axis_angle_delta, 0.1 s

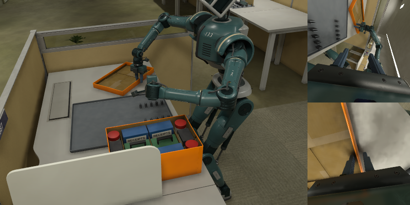R 431 -399 22, 1 0 -100, -72 70 0, 26. L 455 160 286, -16 -93 -34, -7 -33 94, 61. Base. Camera 692 1362 949, -17 -83 -53, -97 22 -4

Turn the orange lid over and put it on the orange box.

right position: 0.0 0.0 -0.2; rotation: 0.09 -0.95 0.30 0.1
left position: 0.0 0.0 0.0
base: 0.0 0.0 0.0
